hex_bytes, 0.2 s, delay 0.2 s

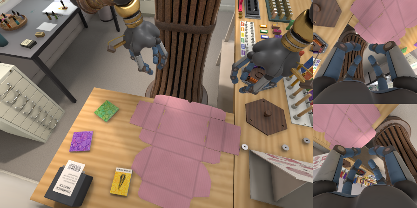R -40 466 473, 25 97 -8, 32 0 95, 39, tips 0 -30 179, 29 0 178, 0 29 179, -29 0 179. L 292 465 368, -24 97 8, -32 0 -95, 39, tips 0 30 179, 29 0 179, 0 -29 179, -29 0 179. Base. Camera 728, -5 85 53, 100 5 0

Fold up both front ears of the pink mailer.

845804901800800800CBC80080080080080080080080080080080080083C80D8F6800800800CCA800800800800800800800800800800800800800800800
